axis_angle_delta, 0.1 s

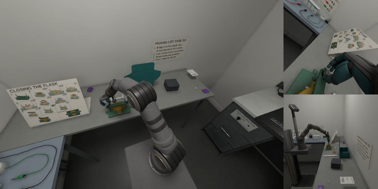R 504 253 112, 0 -1 -100, 30 96 -1, 20, tips 13 23 105, 18 57 106, 4 55 105. Base. Camera 14 134 704, 63 -21 -74, -32 -95 0

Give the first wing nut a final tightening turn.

gripper: 1.2; thumb: 0.0 0.4 0.0; index: 0.0 -0.6 0.0; middle: 0.0 -0.5 0.0
